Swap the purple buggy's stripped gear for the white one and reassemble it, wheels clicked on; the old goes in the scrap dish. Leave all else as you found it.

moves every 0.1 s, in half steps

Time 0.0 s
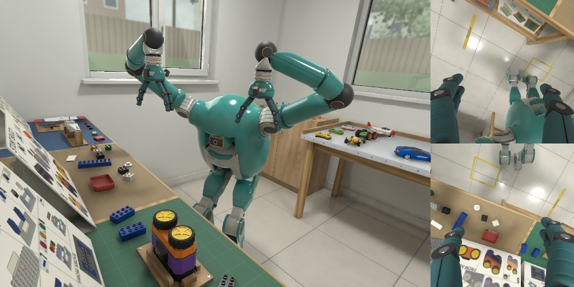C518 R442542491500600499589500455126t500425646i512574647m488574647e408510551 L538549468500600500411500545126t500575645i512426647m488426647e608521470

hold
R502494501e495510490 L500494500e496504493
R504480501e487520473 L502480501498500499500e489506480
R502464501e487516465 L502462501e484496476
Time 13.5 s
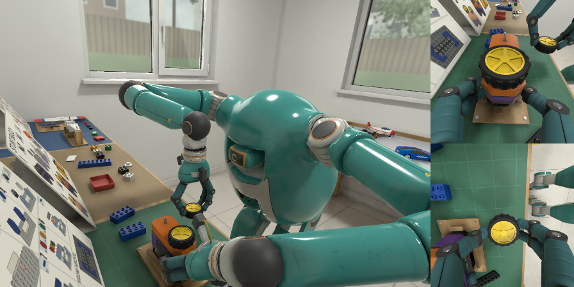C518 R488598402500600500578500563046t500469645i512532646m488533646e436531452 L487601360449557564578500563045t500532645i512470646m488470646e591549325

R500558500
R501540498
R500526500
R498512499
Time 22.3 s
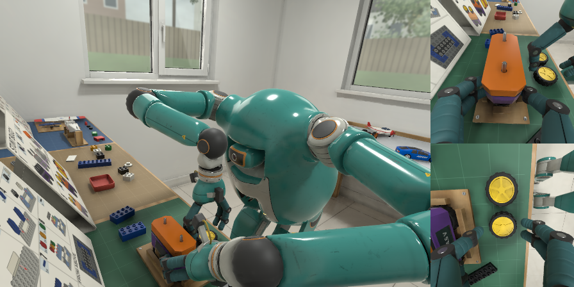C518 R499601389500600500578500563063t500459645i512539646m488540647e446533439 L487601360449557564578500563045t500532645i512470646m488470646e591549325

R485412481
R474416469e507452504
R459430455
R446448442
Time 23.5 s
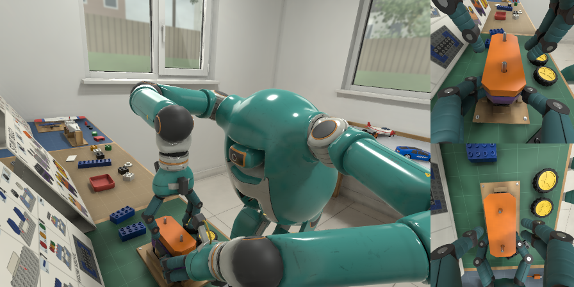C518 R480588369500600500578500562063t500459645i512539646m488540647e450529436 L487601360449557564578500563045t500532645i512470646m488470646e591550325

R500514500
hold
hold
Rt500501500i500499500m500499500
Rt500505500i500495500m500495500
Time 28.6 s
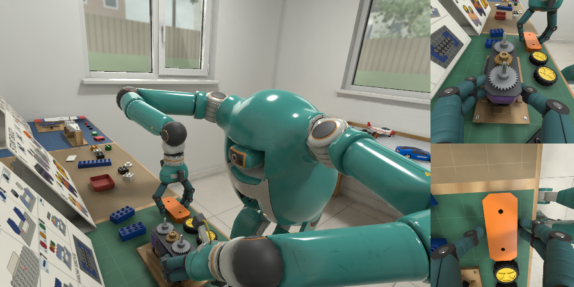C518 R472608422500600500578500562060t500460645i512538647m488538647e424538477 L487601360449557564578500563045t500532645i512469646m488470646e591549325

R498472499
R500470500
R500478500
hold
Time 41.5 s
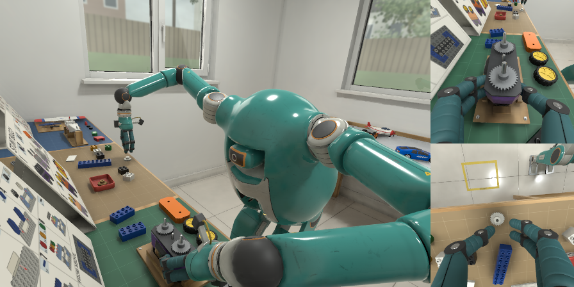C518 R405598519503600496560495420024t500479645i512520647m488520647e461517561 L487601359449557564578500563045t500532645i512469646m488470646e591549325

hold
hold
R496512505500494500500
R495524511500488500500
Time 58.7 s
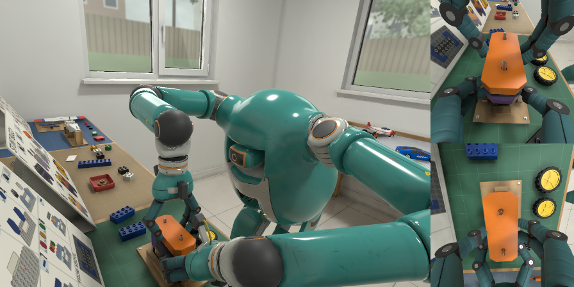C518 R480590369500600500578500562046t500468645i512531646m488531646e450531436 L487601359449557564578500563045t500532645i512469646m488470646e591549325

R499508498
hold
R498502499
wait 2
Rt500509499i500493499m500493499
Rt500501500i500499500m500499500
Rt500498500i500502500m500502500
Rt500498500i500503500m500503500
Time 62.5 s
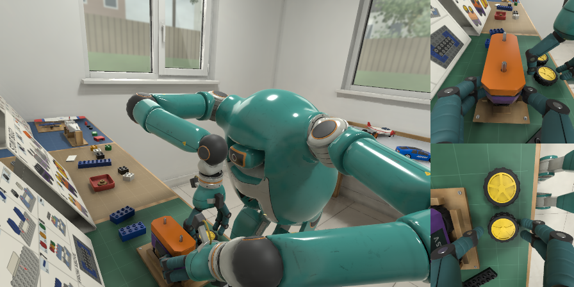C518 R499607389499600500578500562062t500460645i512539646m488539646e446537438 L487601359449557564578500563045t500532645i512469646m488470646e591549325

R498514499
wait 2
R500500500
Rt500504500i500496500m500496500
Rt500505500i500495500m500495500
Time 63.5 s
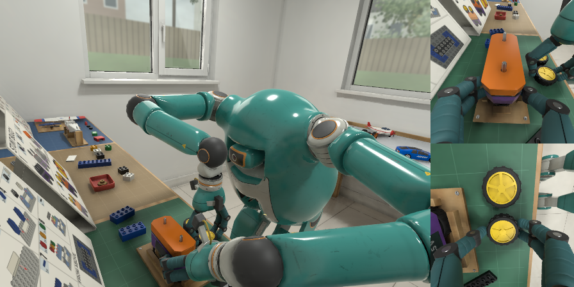C518 R499608389499600500578500562050t500466646i512533647m488533647e446538438 L487601359449557564578500563045t500532645i512469646m488470646e591549325

Rt500501500i500499500m500499500
Rt500512497i500492498m500491498
Rt500524493i500482496m500482496
Rt500533488i500475493m500474493
Rm500475493
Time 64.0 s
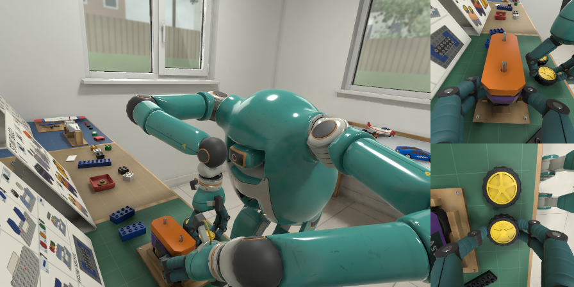C518 R499608389499600500578500562046t500468645i512531646m488532646e446538438 L487601359449557564578500563045t500532645i512469646m488470646e591549325

R499486498t500532488i500475493m500474493
R499470498
R499448498
R499434498e501458504
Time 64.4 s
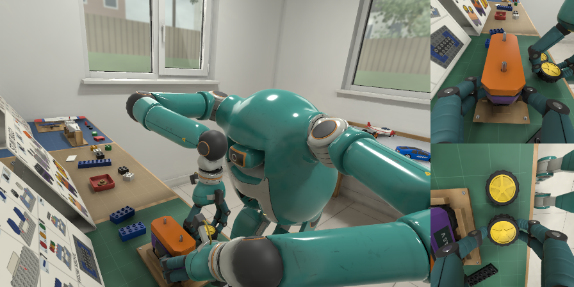C518 R499602389499600500578501562046t500469645i512531646m488532646e446535439 L487601359449557564578500563045t500532645i512469646m488470646e591549325

R497420491e505446504
R489416480
R482420463
R474432446
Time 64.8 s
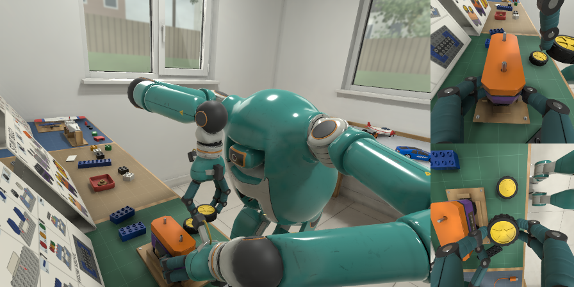C518 R497584385500600500578501562046t500469645i512531646m488532646e448525439 L487601359449557564578500563045t500532645i512469646m488470646e591549325

R468454432
R460470423
R459486421
R462496424e541502468
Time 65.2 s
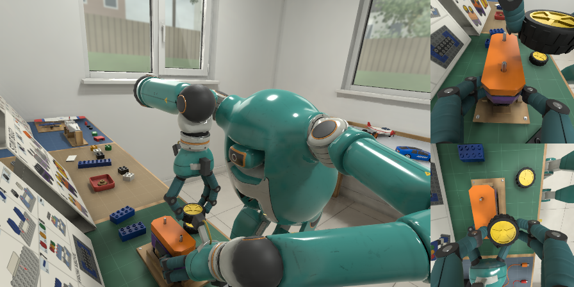C518 R489577369500600501578499562046t500469645i512531646m488532646e454524434 L487601359449557564578500563045t500532645i512469646m488470646e591549325

R473512444
R483522466
R492522485
R497512495
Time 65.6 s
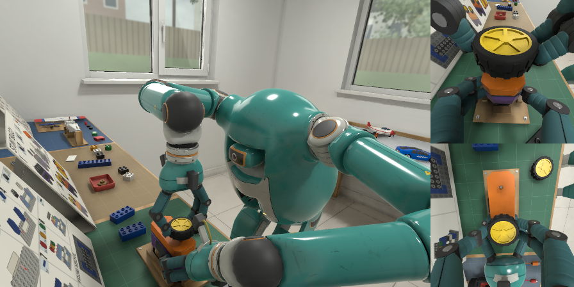C518 R485580361500600501578499562046t500469645i512531646m488532646e459526430 L487601359449557564578500563045t500532645i512469646m488470646e591549325

R500506500498500499500
hold
hold
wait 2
R500502500
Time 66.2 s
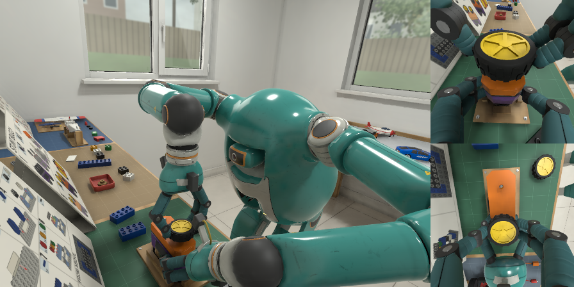C518 R485581361500600500578500562046t500469645i512531646m488532646e459526430 L487601359449557564578500563045t500532645i512469646m488470646e591549325

R500506500
R500510500
R500512500
R501510498
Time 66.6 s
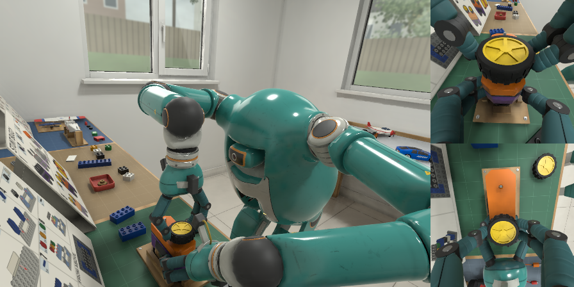C518 R485582361500600500578500562046t500469645i512531646m488532646e458527430 L487601359449557564578500563045t500532645i512469646m488470646e591549325

hold
hold
hold
R500510500
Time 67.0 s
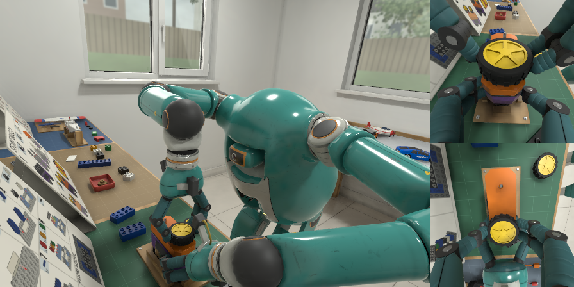C518 R485583361500600500578500562046t500469645i512531646m488532646e458528430 L487601359449557564578500563045t500532645i512469646m488470646e591549325

R500518500
R498522499
R499520498
R501524498
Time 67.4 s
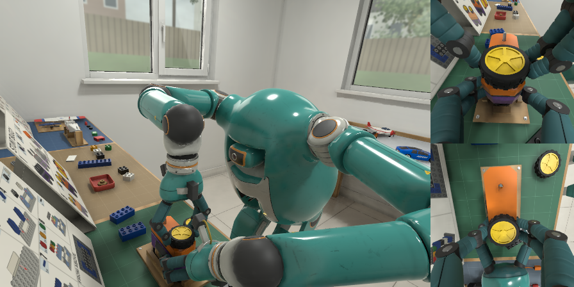C518 R485585361500600500578500562045t500469645i512531646m488532646e458529430 L487601359448557564578500563045t500532645i512469646m488470646e591549325

R500530500
R500530500
R501528498
R501518498
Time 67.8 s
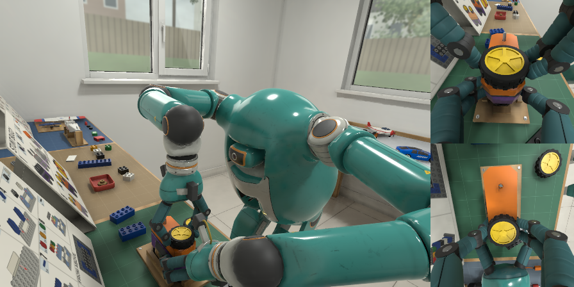C518 R485586361500600499578500562045t500469645i512531646m488532646e458530430 L487601360448557564578500563045t500532645i512469646m488469646e591549325

R501508498
R501500498
R501494498
R501494498
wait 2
Rt500517495i500487497m500486497
Rt500500499i500499500m500499500
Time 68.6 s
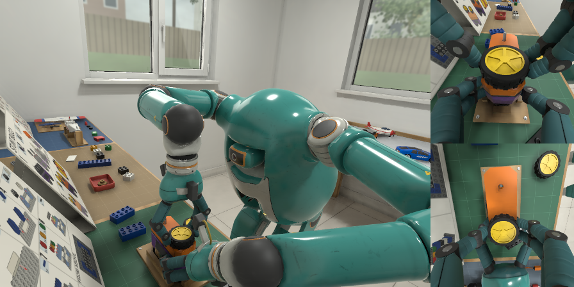C518 R485585361500600500578500562046t500469645i512531646m488532647e458529430 L487601359449557564578500563045t500532645i512469646m488470646e591549325

Rt500499500i500501500m500501500
Rt500498500i500503500m500503500
Rt500498500i500504500m500504500
Rt500494500i500506500m500506500
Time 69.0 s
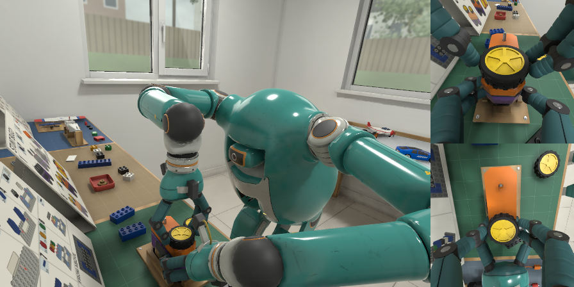C518 R485585361500600500578500562052t500465645i512535647m488535647e458529430 L487601359449557564578500563045t500532645i512469646m488470646e591549325

Rt500493501i500506500
Rt500495501i500504500m500503500
hold
hold
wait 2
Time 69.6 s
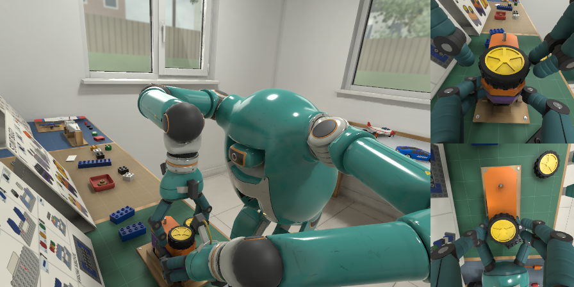C518 R485585361500600500578500562063t500459646i512539647m488540647e458529430 L487601359449557564578500563045t500532645i512469646m488470646e591549325

R498482499e501484502
R499464504e501472504
R502460528
R504470556
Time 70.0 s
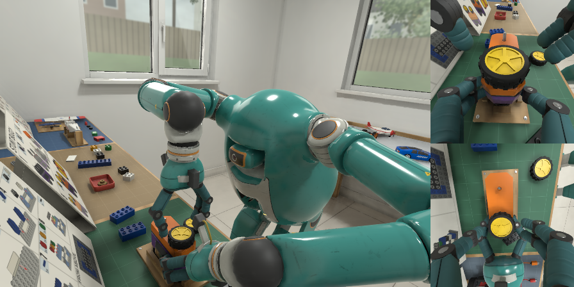C518 R486579364500600500578500562063t500459646i512539647m488540647e457525431 L487601359449557564578500563045t500532645i512469646m488470646e591549325

R504482576
R507496590
R508506594
R508512594
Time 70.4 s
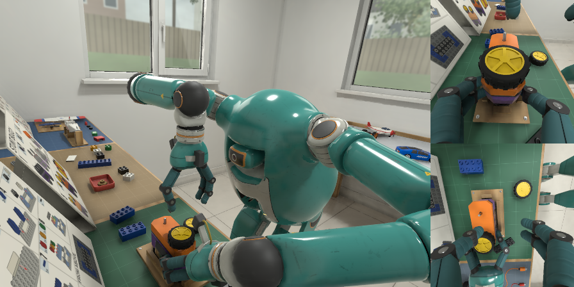C518 R487577382499600499578501562063t500459646i512539647m488540647e445523443 L487601359449557564578500563045t500532645i512469646m488470646e591549325

R509526590e461502547
R507544581e464512544
R504566564502498499500e472528529
R503580545
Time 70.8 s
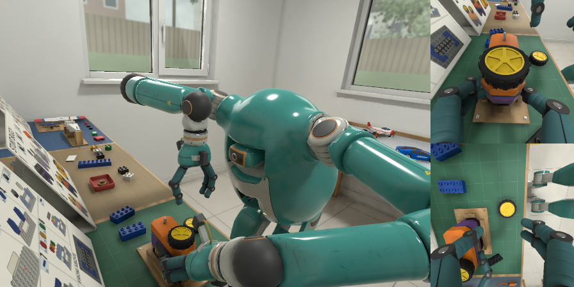C518 R488586399499600499578501563063t500459646i512539647m488540647e437525452 L487601359449557564578500563045t500532645i512469646m488470646e591549325

R503576526502500499500
R501562511
R501538502
hold
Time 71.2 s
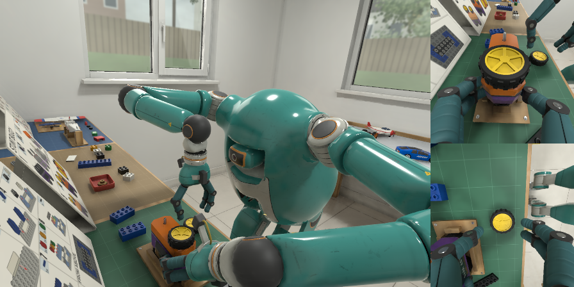C518 R489599403500600500578500563063t500459646i512539647m488540647e435533452 L487601359449557564578500563045t500532645i512469646m488470646e591549325

R498500499
hold
hold
hold
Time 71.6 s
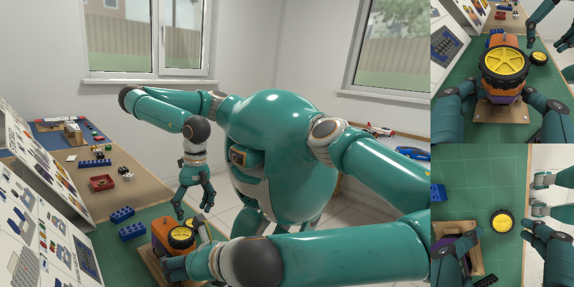C518 R489599403500600500578500563063t500459646i512539647m488540647e435533453 L487601359449557564578500563045t500532645i512469646m488470646e591549325

R499516498
R497530497
R499532498
R498528499
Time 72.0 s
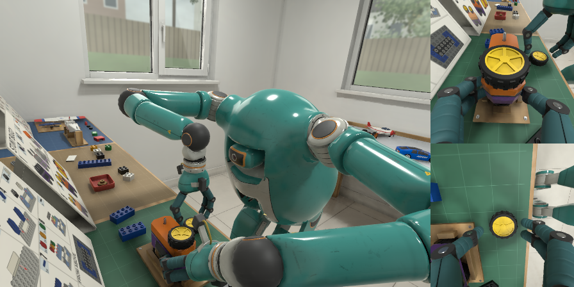C518 R489604402500600500578500563063t500459646i512539647m488540647e435536452 L487601359449557564578500563045t500532645i512469646m488470646e591549325

R500528500
R500526500
R500516500
hold
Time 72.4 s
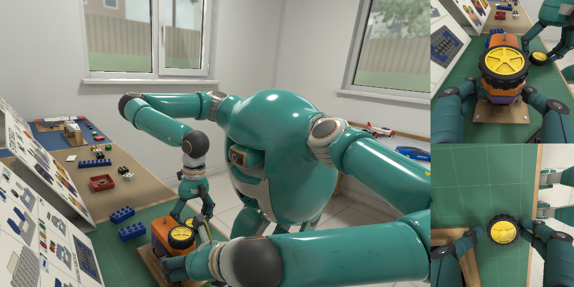C518 R489608402500600500578500563063t500459646i512539647m488540647e435539452 L487601359449557564578500563045t500532645i512469646m488470646e591549325

hold
Rt500504500i500496500m500496500
Rt500505500i500495500m500495500
Rt500505500
Rt500505500i500495500m500495500
Rt500505500i500495500m500495500
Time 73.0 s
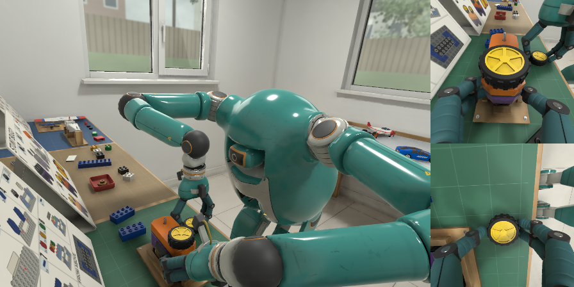C518 R489608402500600500578500563054t500464646i512535647m488535647e435539452 L487601359449557564578500563045t500532645i512469646m488470646e591549325

Rt500505500i500495500m500495500
Rt500501500i500495500m500499500
Rt500506498i500496499m500495499
Rt500519495i500487497m500485497
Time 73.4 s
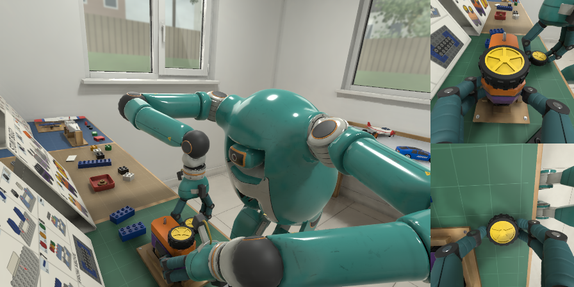C518 R489608402500600500578500563049t500466646i512532647m488533647e435539452 L487601359449557564578500563045t500532645i512469646m488470646e591549325

Rt500531489i500478494m500476493
R501498498t500533487i500476492m500474492
R499486498t500533487i500474492m500473492
R499470498t500532488
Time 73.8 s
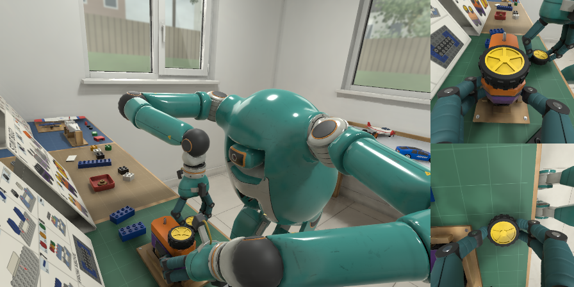C518 R488606402500600500578500563045t500469645i512531646m488532647e435539452 L487601359449557564578500563045t500532645i512469646m488470646e591549325

R498450499e501460504
R499432498e503454503
R495418490e506454502
R489418480e508454500
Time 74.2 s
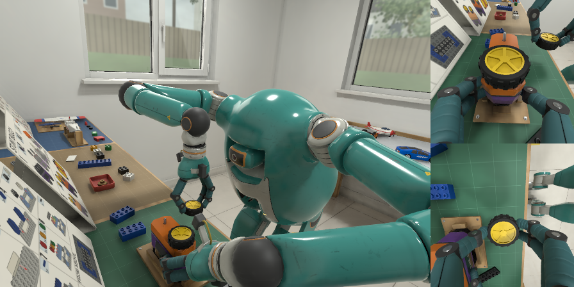C518 R488591401500600500578500563045t500469645i512531646m488532647e435530453 L487601359449557564578500563045t500532645i512469646m488470646e591549325

R480420463
R474434448
R466454433
R460470423
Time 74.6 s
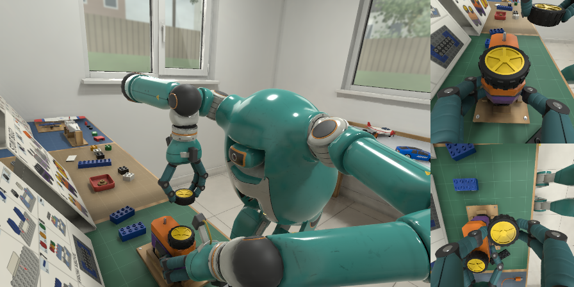C518 R482578389500600500578500563045t500469645i512531646m488532647e439523450 L487601359449557564578500563045t500532645i512469646m488470646e591549325

R457484420
R460496423
R470512445
R482522468e510508486
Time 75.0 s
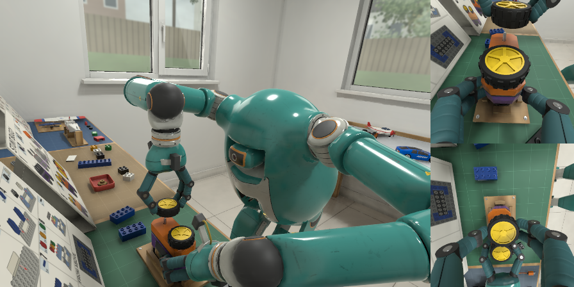C518 R475579376501600501578499563045t500469645i512531646m488532647e444525443 L487601359449557564578500563045t500532645i512469646m488470646e591549325

R491520487
R497512495
hold
hold
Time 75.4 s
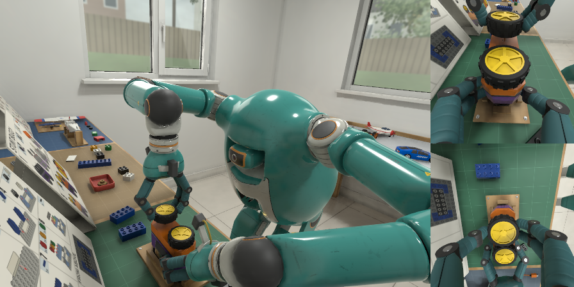C518 R474581375500600500578500563045t500469645i512531646m488532647e445526442 L487601359449557564578500563045t500532645i512469646m488470646e591549325

hold
R498502501
R497506503
R498508501
R500510500
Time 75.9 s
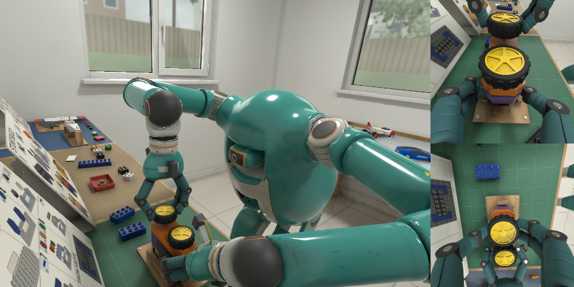C518 R474582375500600500578500563045t500469645i512531646m488532647e444526443 L487601359449557564578500563045t500532645i512469646m488470646e591549325

R500510500
R500510500
hold
hold
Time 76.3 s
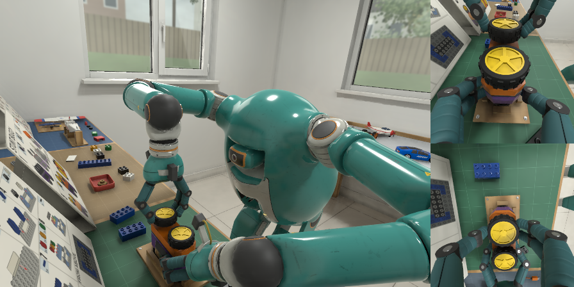C518 R474583375500600500578500563045t500469645i512531646m488532647e444527442 L487601359449557564578500563045t500532645i512469646m488470646e591549325

hold
R498510499
R498518499 L500510500
R500520500
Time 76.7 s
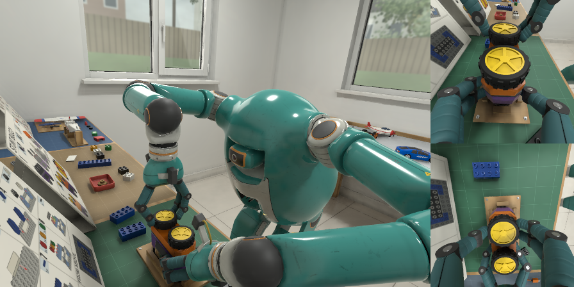C518 R474585375500600500578500563045t500469645i512531646m488532647e444528442 L487601359449557564578500563045t500532645i512469646m488470646e591549325

R501518498
R500526500 L500512500
R498532499
R498532499 L500514500
R498528499
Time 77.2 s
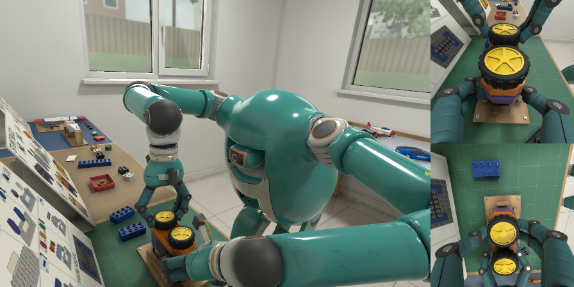C518 R474586376500600499578500563045t500469645i512530646m488532646e443529443 L487601359448557564578501563045t500532645i512469646m488469646e591549325

R498520499 L500516500
R499508498
R499502498
R499496498
hold
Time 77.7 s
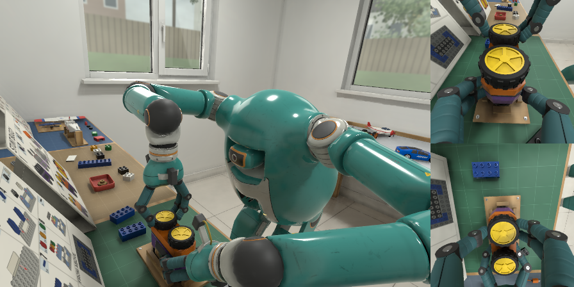C518 R474585376500600501578499563045t500469645i512531646m488532646e444529442 L487601359448557564578500563045t500532645i512469646m488470646e591549325

R501496498
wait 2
Rt500517495i500487497m500486497 Lt500483496i500513497m500513497
Rt500500499i500499500m500499500 Lt500499500i500501500m500501500
Rt500499500i500501500m500501500 Lt500501500i500499500m500499500
Rt500498500i500503500m500503500 Lt500502500i500497500m500497500
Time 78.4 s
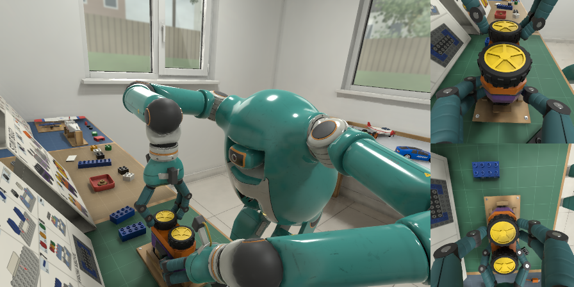C518 R474585375500600500578500563050t500466645i512532646m488534647e444529442 L487603359449557564578500563049t500534645i512468646m488468646e591549325

R498498499t500497500i500504500m500504500 Lt500503500i500497500m500497500
Rt500492500i500508500m500508500 Lt500508500i500492500m500492500
Rt500489500i500512500m500511499 Lt500515500i500486500m500486500
Ri500510500m500508500 Lt500512500i500488500m500488500
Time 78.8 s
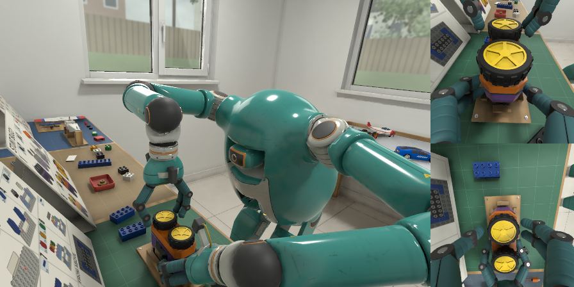C518 R474585375500600500578500563067t500458645i512541646m488542646e444529442 L487603359449558564578500563069t500544645i512458647m488458646e590550325

Ri500505500m500504500 Lt500507500
Lm500497500
hold
Rt500500501
R500490500 L507490490
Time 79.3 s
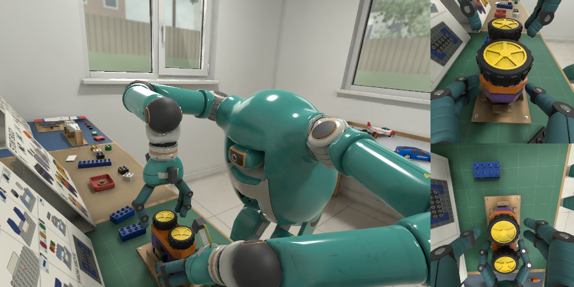C518 R474585375500600500578500563073t500455645i512544646m488545647e444529442 L487603359449557564578500563077t500548645i512453646m488453646e590550325

R500472500e503478503 L521470473
R501452502 L533446460
R503438509 L538428455
R507434525 L536420456
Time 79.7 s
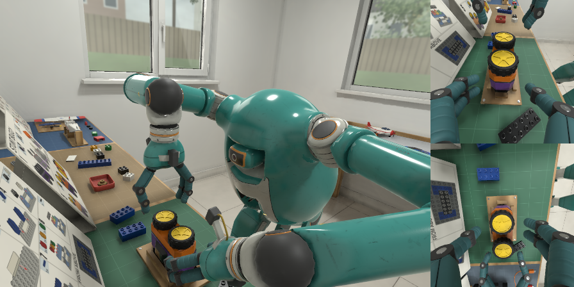C518 R474574377500600500578500563072t500455646i512544646m488545647e444523443 L495591351449558564578500563077t500548645i512453646m488453646e597543326

R512438543 L530414461
R516448559 L526418468
R519458570e479470542 L523428473
R518466566e482472540 L515450484
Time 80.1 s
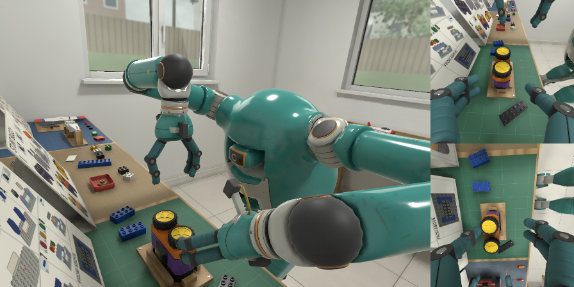C518 R478563390500600499578501563072t500455646i512544646m488545647e440516451 L500574344449558563578500563077t500548645i512453646m488453646e602535328

R515474555e485478535 L506478493
R510484536
R506492516
hold
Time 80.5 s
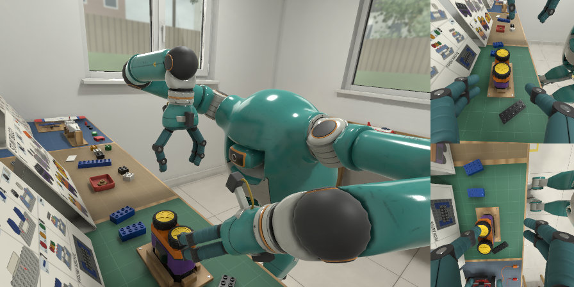C518 R480560396500600500578500563072t500455646i512544646m488545647e438513456 L500573344449557564578500563077t500548645i512453646m488453646e602534329

hold
hold
hold
hold
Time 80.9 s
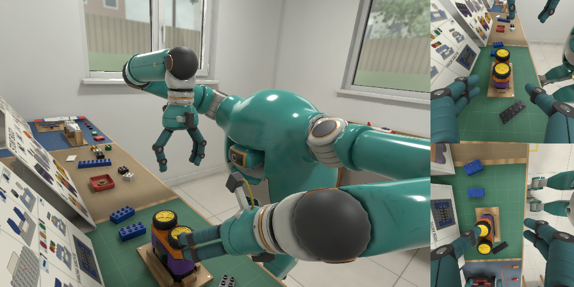C518 R480560396500600500578500563072t500455646i512544646m488545647e438513456 L500573344449557564578500563077t500548645i512453646m488453646e602534329

hold
hold
hold
hold
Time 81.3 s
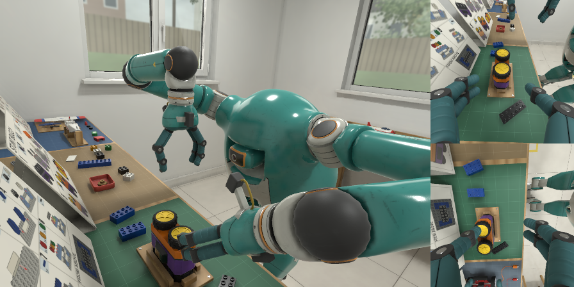C518 R480560396500600500578500563072t500455646i512544646m488545647e438513456 L500573344449557564578500563077t500548645i512453646m488453646e602534329

done
